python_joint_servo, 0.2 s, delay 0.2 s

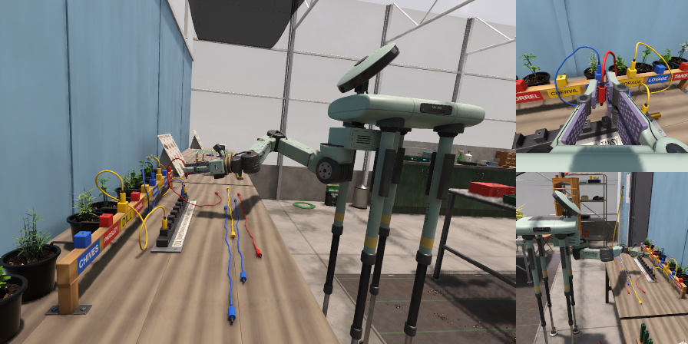R joints 61 105 -94 133 18 -81 -78, 809 -20 997, 96 -21 -20, -21 -98 0, 12. Torso joints 614. Base. Camera 682 1023 1174, -14 -98 -16, -99 13 8
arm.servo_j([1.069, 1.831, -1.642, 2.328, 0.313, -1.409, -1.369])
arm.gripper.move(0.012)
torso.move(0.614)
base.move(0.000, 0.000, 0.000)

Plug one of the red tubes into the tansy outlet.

arm.servo_j([1.108, 1.658, -1.918, 2.264, -0.220, -1.289, -1.241])
arm.gripper.move(0.000)
